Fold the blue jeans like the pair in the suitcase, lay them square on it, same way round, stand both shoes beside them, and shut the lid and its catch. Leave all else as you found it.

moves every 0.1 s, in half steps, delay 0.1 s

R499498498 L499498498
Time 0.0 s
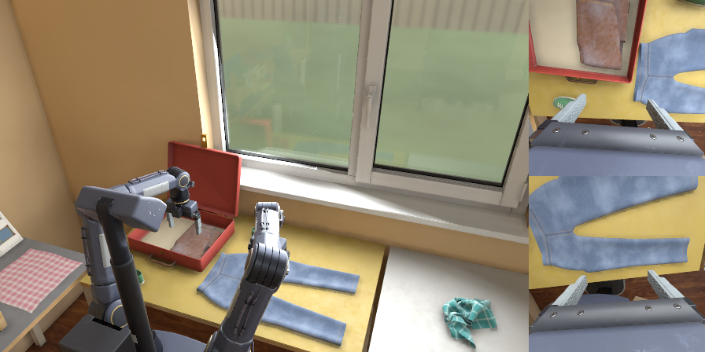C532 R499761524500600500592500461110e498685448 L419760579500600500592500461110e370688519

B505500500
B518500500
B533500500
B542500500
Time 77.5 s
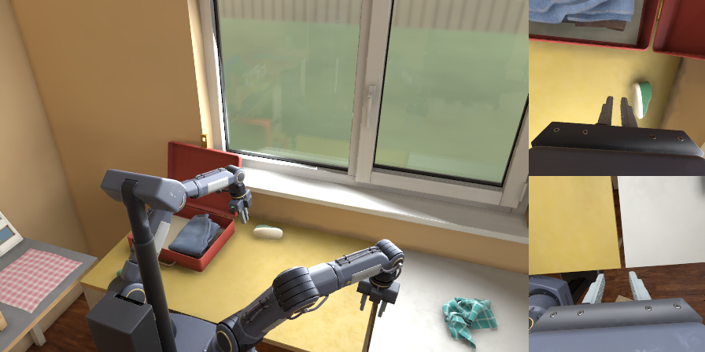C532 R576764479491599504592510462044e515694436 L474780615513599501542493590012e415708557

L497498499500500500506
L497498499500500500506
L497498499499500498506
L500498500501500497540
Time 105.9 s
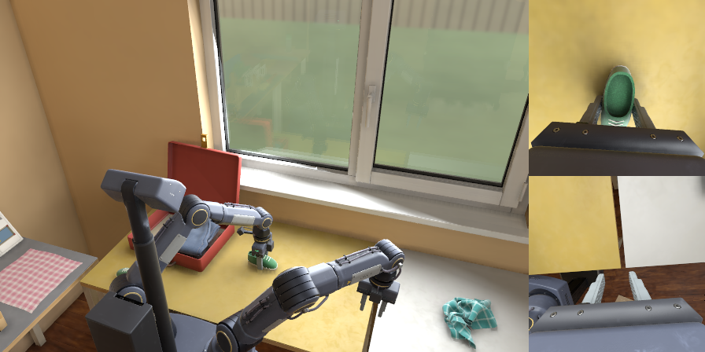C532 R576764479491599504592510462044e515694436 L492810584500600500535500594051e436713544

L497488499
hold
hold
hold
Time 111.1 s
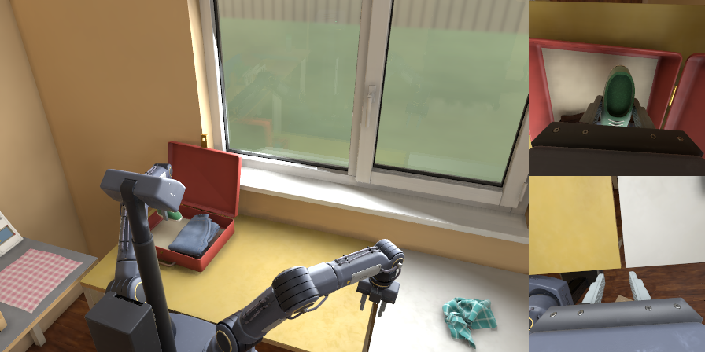C532 R576764479491600504592510462044e515694436 L388794645500600500542500591051e383714569

L496534499
L497530499
L499528498
L499524498
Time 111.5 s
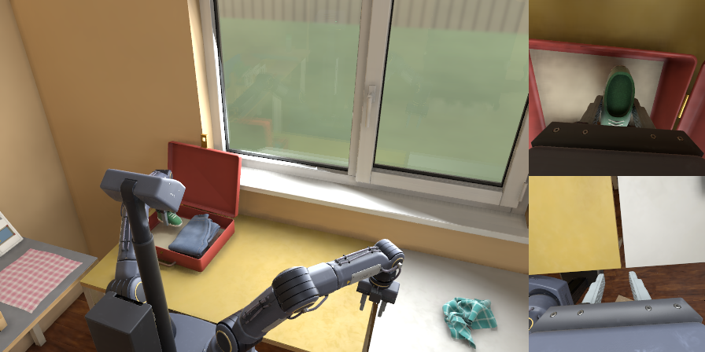C532 R576764479491600504592510462044e515694436 L387801645500600500542500591051e383716571

L499514498
hold
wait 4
L499498498
hold
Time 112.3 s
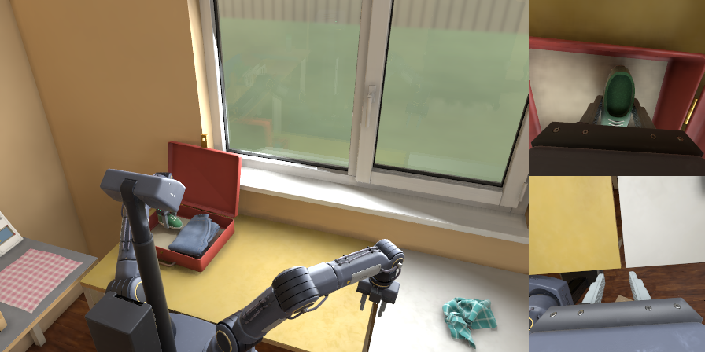C532 R576764479491600504592510462044e515694436 L387804645500600500542500591051e383717572

hold
L499508498
L499516498
L499520498
L499518498
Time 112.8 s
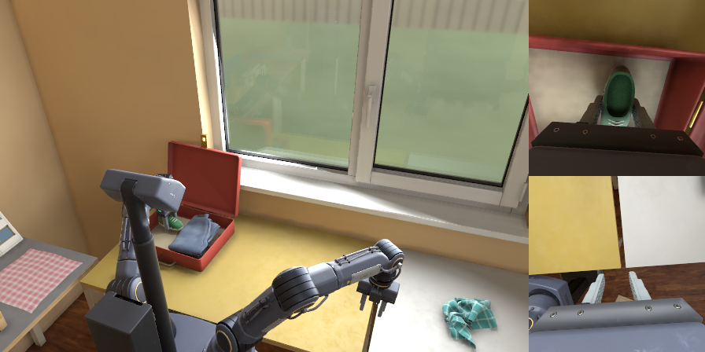C532 R576764479491600504592510462044e515694436 L387806645500600500542500591051e383718572

L499514498
L499510498
L499508498
L497506499
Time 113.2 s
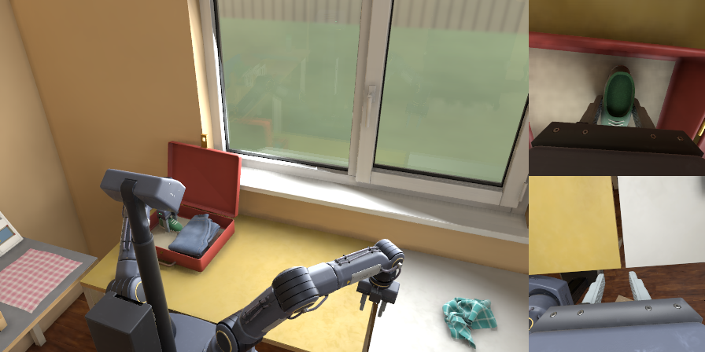C532 R576764479491600504592510462044e515694436 L387810645500600500542500591051e383719573

hold
L500500500
L500500500
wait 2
L499500498500500500510
L499500498500500500509
hold
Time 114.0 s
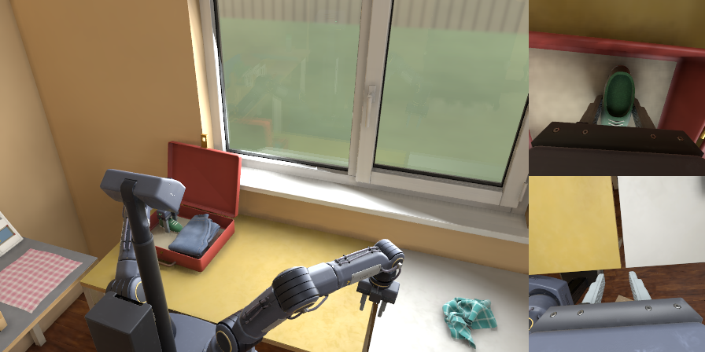C532 R576764479491600504592510462044e515694436 L387810645500600500542500591051e383720574

hold
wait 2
L497498499500500500512
hold
L497494499500500500516
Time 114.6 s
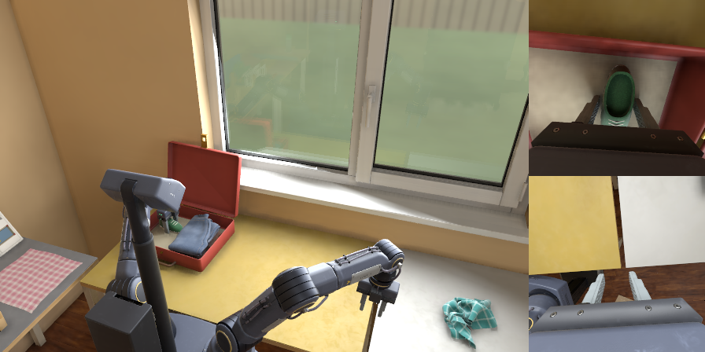C532 R576764479491600504592510462044e515694436 L387810645500600500542500591060e384720574

L499488498
L500474500502500499507
L500460500
L499448498
